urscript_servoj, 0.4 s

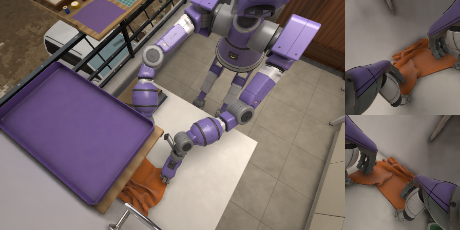R joints 106 20 -114 52 64 -25 53, 718 -124 818, 11 7 -99, 98 13 12, 36, tips 15 22 125, 21 72 125, 4 72 125, -13 73 122. L joints 77 -1 -42 49 2 -57 46, 702 18 818, 12 -2 -99, -99 -10 -12, 36, tips 15 -22 124, 21 -72 126, 4 -73 125, -12 -73 122. Torso joints 429. Base. Camera 761 106 1739, -33 -23 -92, -55 83 -1
servoj([1.8483, 0.3492, -1.9951, 0.9023, 1.1187, -0.4284, 0.9201]) # right
rq_move(161) # right
set_thumb([0.015, 0.022, 0.125]) # right
set_index([0.021, 0.072, 0.125]) # right
set_middle([0.004, 0.072, 0.125]) # right
set_ring([-0.013, 0.073, 0.122]) # right
servoj([1.3443, -0.0234, -0.7395, 0.8632, 0.0355, -1.0009, 0.8114]) # left
rq_move(160) # left
set_thumb([0.015, -0.022, 0.124]) # left
set_index([0.021, -0.072, 0.126]) # left
set_middle([0.004, -0.073, 0.125]) # left
set_ring([-0.012, -0.073, 0.122]) # left
set_torso([0.429])
set_base([0.000, 0.000, 0.0000])

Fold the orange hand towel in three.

servoj([1.8400, 0.3498, -1.9918, 0.8975, 1.0937, -0.4130, 0.9399]) # right
rq_move(183) # right
set_thumb([0.015, 0.028, 0.125]) # right
set_index([0.021, 0.068, 0.125]) # right
set_middle([0.004, 0.067, 0.125]) # right
set_ring([-0.013, 0.068, 0.122]) # right
servoj([1.3428, -0.0223, -0.7397, 0.8592, 0.0309, -0.9879, 0.8163]) # left
rq_move(178) # left
set_thumb([0.015, -0.026, 0.125]) # left
set_index([0.021, -0.066, 0.126]) # left
set_middle([0.004, -0.068, 0.126]) # left
set_ring([-0.012, -0.068, 0.122]) # left
set_base([0.000, 0.000, 0.0004])
